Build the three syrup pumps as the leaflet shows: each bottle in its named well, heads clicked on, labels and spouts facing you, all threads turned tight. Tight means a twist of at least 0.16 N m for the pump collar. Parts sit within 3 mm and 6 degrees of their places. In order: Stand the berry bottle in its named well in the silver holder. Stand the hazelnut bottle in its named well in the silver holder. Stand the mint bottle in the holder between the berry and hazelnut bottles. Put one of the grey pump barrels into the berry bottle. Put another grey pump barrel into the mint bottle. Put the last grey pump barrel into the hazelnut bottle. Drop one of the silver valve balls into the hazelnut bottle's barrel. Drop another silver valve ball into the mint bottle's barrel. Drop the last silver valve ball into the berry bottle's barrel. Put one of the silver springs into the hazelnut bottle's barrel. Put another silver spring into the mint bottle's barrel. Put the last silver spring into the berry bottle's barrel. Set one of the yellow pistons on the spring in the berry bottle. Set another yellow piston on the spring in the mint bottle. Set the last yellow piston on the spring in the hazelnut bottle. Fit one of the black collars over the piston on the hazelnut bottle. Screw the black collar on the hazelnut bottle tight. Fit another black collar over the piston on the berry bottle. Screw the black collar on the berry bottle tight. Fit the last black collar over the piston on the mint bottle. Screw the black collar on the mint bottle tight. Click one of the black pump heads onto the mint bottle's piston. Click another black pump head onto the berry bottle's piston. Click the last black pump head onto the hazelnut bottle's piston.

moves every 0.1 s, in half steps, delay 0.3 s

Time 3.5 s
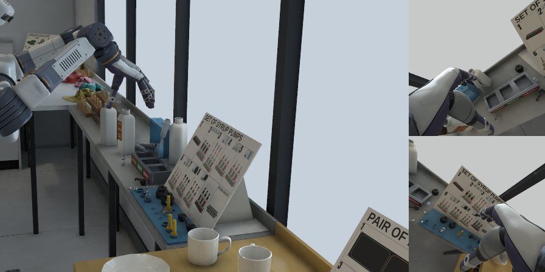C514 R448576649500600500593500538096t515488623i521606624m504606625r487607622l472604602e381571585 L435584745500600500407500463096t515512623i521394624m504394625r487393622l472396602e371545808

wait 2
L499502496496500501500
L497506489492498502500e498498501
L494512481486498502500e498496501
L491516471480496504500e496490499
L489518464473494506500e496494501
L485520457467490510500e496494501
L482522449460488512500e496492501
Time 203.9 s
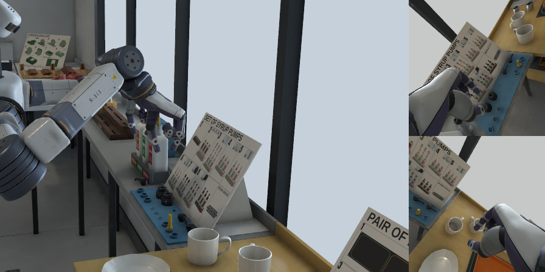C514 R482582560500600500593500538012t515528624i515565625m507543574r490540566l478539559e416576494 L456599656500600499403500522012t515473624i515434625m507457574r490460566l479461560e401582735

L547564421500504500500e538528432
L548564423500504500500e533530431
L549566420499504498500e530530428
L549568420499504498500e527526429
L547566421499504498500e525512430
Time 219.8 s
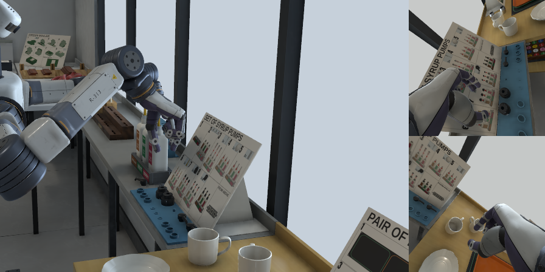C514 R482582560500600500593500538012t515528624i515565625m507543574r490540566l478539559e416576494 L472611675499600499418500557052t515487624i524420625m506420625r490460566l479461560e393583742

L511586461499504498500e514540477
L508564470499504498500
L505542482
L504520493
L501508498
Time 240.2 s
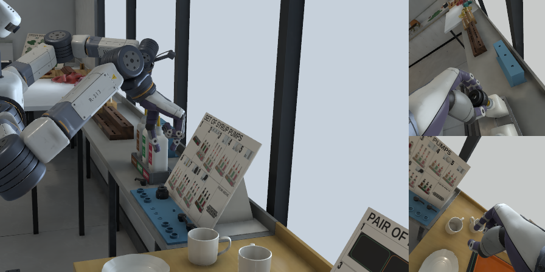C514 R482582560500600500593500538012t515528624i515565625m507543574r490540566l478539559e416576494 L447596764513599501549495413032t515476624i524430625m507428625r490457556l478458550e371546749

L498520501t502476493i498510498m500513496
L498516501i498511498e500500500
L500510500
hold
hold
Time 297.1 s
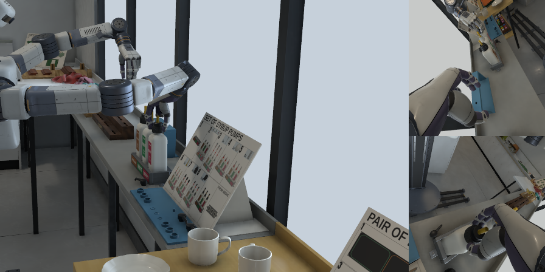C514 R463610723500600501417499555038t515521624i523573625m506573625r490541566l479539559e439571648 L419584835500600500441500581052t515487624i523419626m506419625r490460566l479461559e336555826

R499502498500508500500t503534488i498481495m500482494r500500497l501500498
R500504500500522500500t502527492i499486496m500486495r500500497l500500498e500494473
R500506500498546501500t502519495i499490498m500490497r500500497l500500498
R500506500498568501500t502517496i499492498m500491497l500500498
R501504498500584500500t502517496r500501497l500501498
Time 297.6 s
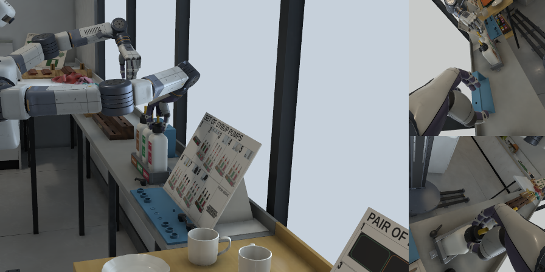C514 R463610723500600501417499556032t515523624i524570625m505571625r490541562l479540555e439571647 L419584835500600500441500581052t515487624i523419626m506419625r490460566l479461559e336555826

R502504499500590500500l500501498e488482414
R502504499500590500500t503519495
R500504500500590500500t503522495i499490498m500490497r499501499l500501499
R499504498502590499500t503524494i498489498m500489497r499501499e482458449
R499504498502590499500t503525493i498488497m500488496
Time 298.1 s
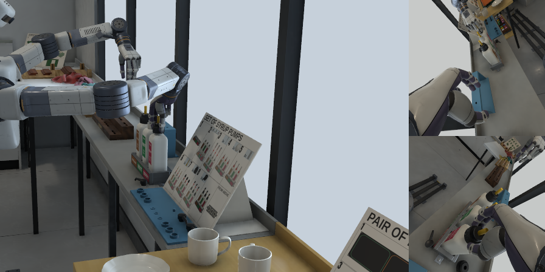C514 R463610723500600500460500592034t514522624i524570625m506571625r490541558l479541552e438569631 L419584835500600500441500581052t515487624i523419626m506419625r490460566l479461559e336555826

R499504498500590500500r500501499e483438484
R500504500500590500500t503523494i499489497
R500504500500590500500
R500504500500590500500e492450536
R500504500498590501500t504521495i498490498m499489497
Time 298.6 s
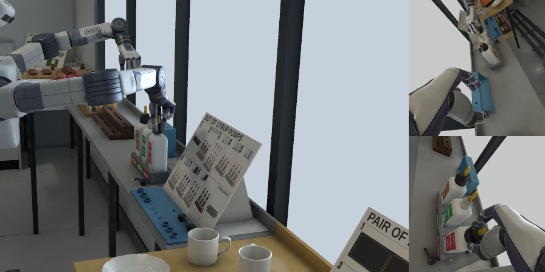C514 R463610723500600500533500594033t514523624i524570625m507571625r490542556l478542551e434558621 L418584835500600500441500581052t515487624i523419626m506419625r490460566l479461559e336554826

R500504500498592501500
R500504500498592501500m499490497e499468573
R500504500498590501500t503520495
R499502498498590501500
R499504498498590501500e495484587
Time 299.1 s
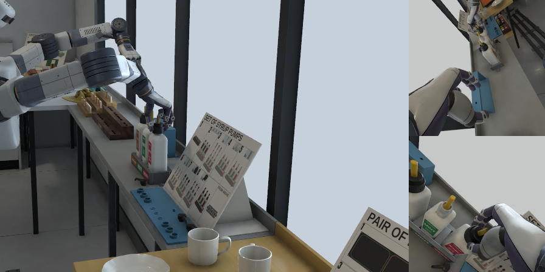C514 R463610723499600501589500545033t515522624i524570625m506571625r490543556l478542551e432547629 L418584835500600500441500581052t515487624i523419626m506419625r490460566l479461559e336555826

R500504500498590501500
R500502500496590501500
R498502501497580503500
R500502500499564502500e495508558
R500502500498542501500t501510498i499495499m500495499
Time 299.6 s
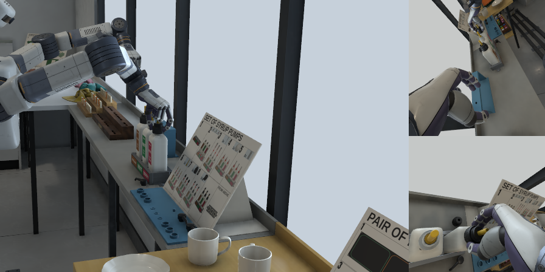C514 R463610723500600501596500472033t516522624i524570625m506571625r490543556l478542551e431542648 L419584835500600500441500581052t515487624i523419626m506419625r490460566l479461559e336555826

R499502498498520501500t500501500i500500501m500499500
Rt500498500i500502500m500502500
R500502500t500496500i500504500m500504500
R500502500500500500500t500492500i500509499m500509500r500499502l500499501
Rm500507500r500497503l500500503
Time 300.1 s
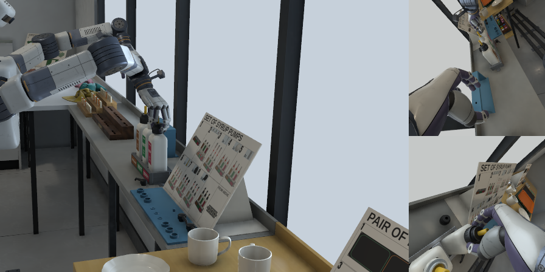C514 R463610723500600500573500431034t516522624i524570626m506571625r490543556l478542551e430543661 L419584835500600500441500581052t515487624i523419626m506419625r490460566l479461559e336555826

Rt500496500r500498506l500499503
Ri500501500r500499504l501498506
Rt500501500
Rr500500502
Rr500500502l500500502
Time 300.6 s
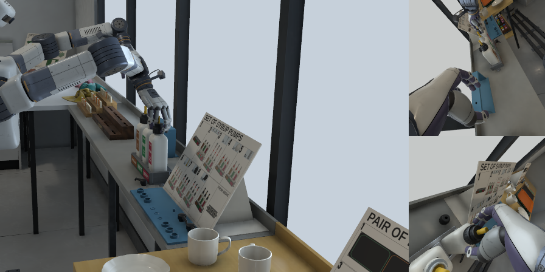C514 R463611723500600500572500431052t515513624i524580625m506580625r490540559l478541553e430544661 L419584835500600500441500581052t515487624i523419626m506419625r490460566l479461559e336555826

Rr500500502
R500500500500492500500r500500502
R500498500500476500500r500500502
R500498500500454500500
R500498500502432499500
R499500498502418499500e505492427
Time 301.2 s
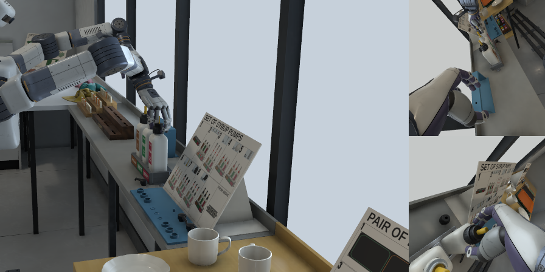C514 R463611723500600500572500431051t515514624i524580625m506580625r490540564l478539559e430543661 L419584835500600500441500581052t515487624i523419626m506419625r490460566l479461559e336555826

R499500498500414500500
R499500498500412500500
R500500500502412499500e504514415
R500502500502412499500
R500500500502412499500
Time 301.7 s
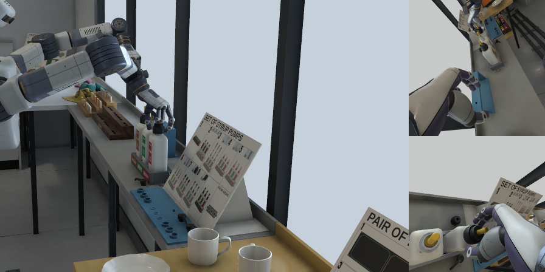C514 R463610723500600500598500481051t515514624i524580625m506580625r490540566l478539559e431542647 L419584835500600500441500581052t515487624i523419626m506419625r490460566l479461559e336555826

R500500500500412500500e500530431
R502500499500412500500
R502502499501412502500
R502502499502414501500
R502500499502414501500
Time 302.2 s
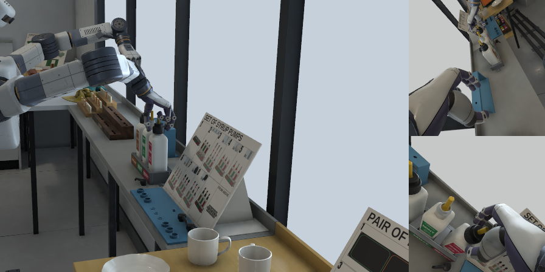C514 R462610723500600500584500554051t515514624i524580625m506580625r490540566l478539559e432547628 L419584835500600500441500581052t515487624i523419626m506419625r490460566l479461559e336555826

R502500499502412499500
R502500499500410500500e514550512
R500502500500410500500
R501500502500412500500
R501502502500410500500
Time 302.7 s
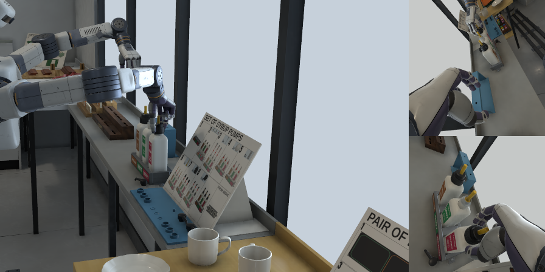C514 R463610723500600500526500597051t515514624i524580625m506580625r490540566l478539559e434559621 L419584835500600500441500581052t515487624i523419626m506419625r490460566l479461559e336555826

R500500500500410500500e514522573
R500502500500410500500
R500500500500418500500
R499500502500434500500
R500500500500456500500
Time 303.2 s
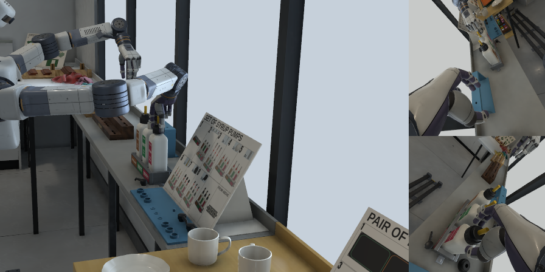C514 R463610723500600500459500591051t515514624i524580625m506580625r490540566l478539559e438569633 L419584835500600500441500581052t515487624i523419626m506419625r490460566l479461559e336555826

R500500500500478500500
hold
hold
R502500499498500499500
R500500500
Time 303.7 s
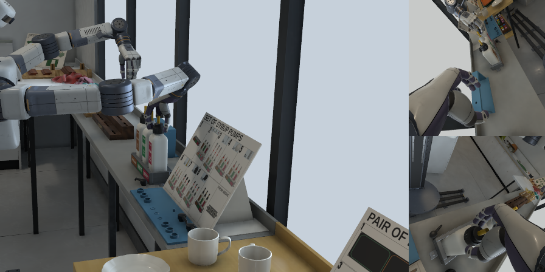C514 R463610723499600501417499556051t515514624i524580625m506580625r490540566l478539559e439571647 L419584835500600500441500581052t515487624i523419626m506419625r490460566l479461559e336555826

R500500500t500505500i500495500m500495500
Rt500503500i500497500m500497500
Rt500516497i499493499m500493498r500500499l500500499
Rt499504500i500495500m500495500r500500501l501500500
Rt499503500r500500501
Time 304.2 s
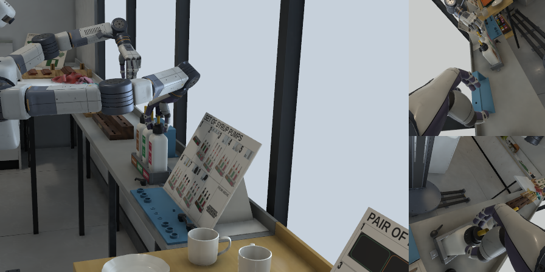C514 R463610723500600500417500555049t516515624i524579625m506579625r490540566l478539559e439570648 L419584835500600500441500581052t515487624i523419626m506419625r490460566l479461559e336555826

Rt500506499m500497500r500501500
Rt502526493i499490498m500491497r500500497l500500498
Rt504539485i498483495m500484494
Rt504538484i498481494m499482493r500500497l500500497
Rt505538484i498479494m499479492r500500497
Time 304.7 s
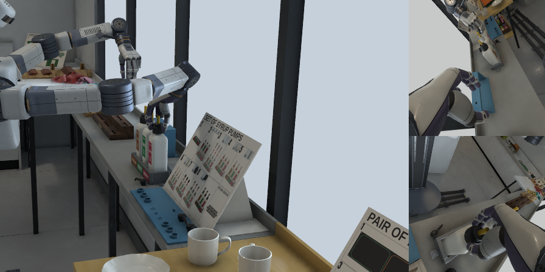C514 R463610723500600500417500555037t515521624i524573625m506573625r490540566l479539559e439570648 L419584835500600500441500581052t515487624i523419626m506419625r490460566l479461559e336555826

R500500500500502500500t504535486i497480495m500480493r500500497l501501498
R500502500500514500500t504532488i497482495m500482494r500500497l501501498
R500506500500530500500t504529490i498485496m500484495r500500497l500501498e499496461
R500506500500554500500t503525492i498487497m500487496l500500498
R500506500500574500500t503522493i498488497m501488496r500501497l500500498
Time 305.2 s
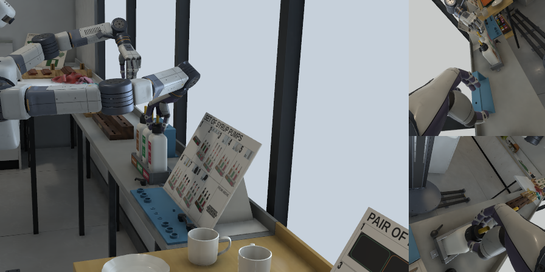C514 R463610723500600500417500555032t515526624i525572625m505573625r490540562l479539556e439570648 L419584835500600500441500581052t515487624i523419626m506419625r490460566l479461559e336555826

R500506500501588502500t502521494i498490498m500489497l500501498e492490412
R500504500501592502500t502520495m500490497
R500504500500590500500r499501499l500501499
R500504500502590499500t503522494m500489497e483460443
R500504500502590499500t503523493i499489497r500502499
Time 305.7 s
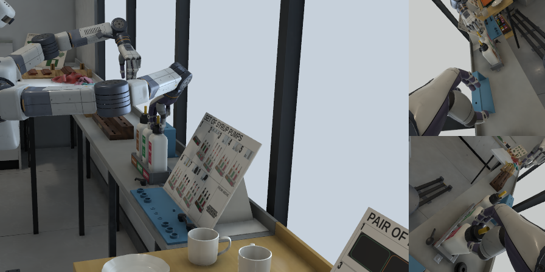C514 R463611723500600500451500587033t515524624i524571625m506573625r490541557l479541552e438569633 L418584835500600500441500581052t515487624i523419626m506419625r490460566l479461559e336555826

R500504500500590500500t503525492i498488497m500488496
R500504500500588500500t502526492i498487497e482434495
R500504500500586500500t503528491m500486496
R500502500500588500500i498486497
R501504502500588500500
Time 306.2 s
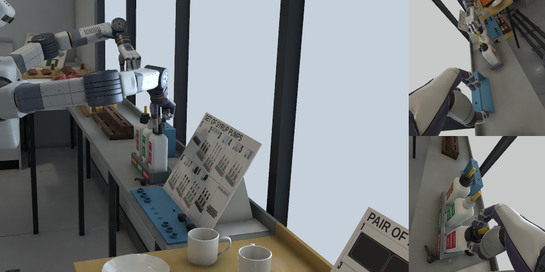C514 R463611723500600500518500598033t516524624i524571625m506572625r490542556l478542551e434558621 L418584835500600500441500581052t515487624i523419626m506419625r490460566l479461559e336555826

R502504501500590500500t502526492i498486497m500487496
R502504499498590501500e498462568
R502502499498592501500t502525492i498488497m500488496
R502502499498590501500t502524493
R500504500498592501500t502523493i498489497m500489496r499500500e497482587
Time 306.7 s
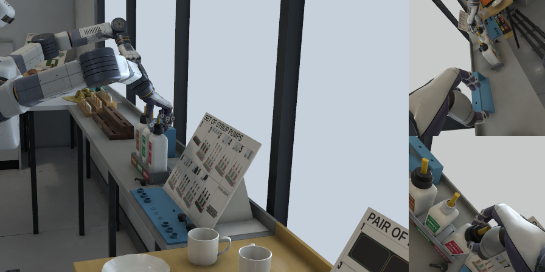C514 R462611723500600501579500561033t516524624i524571625m506572625r490543556l478542551e432546627 L418584835500600500441500581052t515487624i523419626m506419625r490460566l479461559e336555826

R500504500499590502500
R500502500499590502500
R500502500499588502500t502524492i499488497m500488496e492504584
R498502501498576501500t502525492
R498502501498560501500t502522494i499489498m500489497
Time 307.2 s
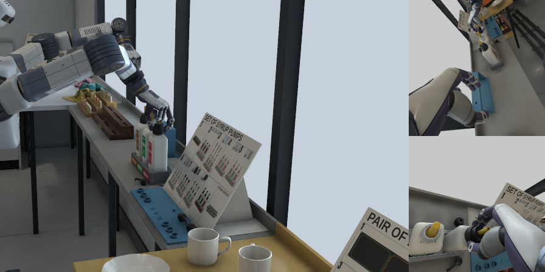C514 R463611723500600501599500489033t516524624i524572625m506572625r490543556l478542551e431540646 L419584835500600500441500581052t515487624i523419626m506419625r490460566l479461559e336554826

R498502501498536501500t501509498i499496499m500495499
R500502500t500499500i499501500m500501500
Rt500497500i499503500m500503500
Rt500496500i500505500m500505500
Rt500491500i500508500m500508500r500499504l500498502
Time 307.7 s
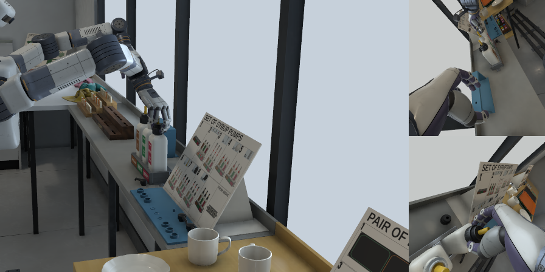C514 R463611723500600500573500431033t516524624i524572625m506573625r490543556l478542551e429542661 L419584835500600500441500581052t515487624i523419626m506419625r490460566l479461559e336555826

Ri500506500m500504500l501497503
Rt500495500i500502500r501497504l501498505
Rr500499505
Rr500499505
Rr500501503l500500502
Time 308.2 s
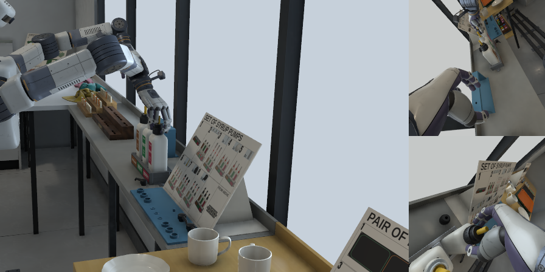C514 R463611723500600500572500431051t515515624i524580625m506581625r490542559l478540553e429542662 L419584835500600500441500581052t515487624i523419626m506419625r490460566l479461559e336555826

Rr500500502
Rr500500502l500500502
R500500500500488500500
R500500500500470500500
R499498498500446500500
